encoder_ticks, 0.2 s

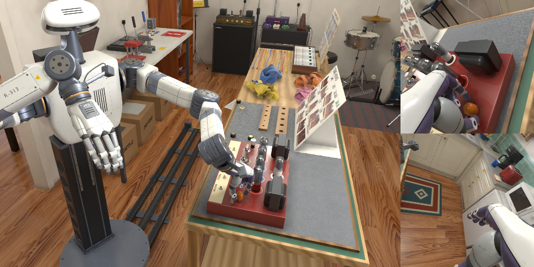R joints 106 45 -72 110 78 -98 62, 524 -167 336, 0 0 -100, 100 0 0, 96, tips 15 -12 123, 21 106 124, 4 106 125, -13 107 122, -28 104 102. L joints 80 17 -78 62 45 -111 118, 680 194 91, 3 -3 -100, -17 -99 3, 18, tips 15 -24 124, 15 -70 126, 6 -43 74, -10 -40 66, -21 -39 59. Torso joints 701. Base. Camera 1146 -461 788, -61 61 -51, 70 71 2
3257,2562,1233,3305,2930,931,2754,96,15,-12,123,21,106,124,4,106,125,-13,107,122,-28,104,102,2963,2243,1164,2755,2565,788,3386,18,15,-24,124,15,-70,126,6,-43,74,-10,-40,66,-21,-39,59,701,0,0,2048

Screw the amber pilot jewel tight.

3257,2563,1234,3306,2930,932,2755,96,15,-12,123,21,106,124,4,106,125,-13,107,122,-28,104,102,3001,2137,1123,2519,2666,733,3553,18,15,-24,124,15,-70,126,6,-44,73,-10,-40,66,-21,-39,59,702,0,0,2048
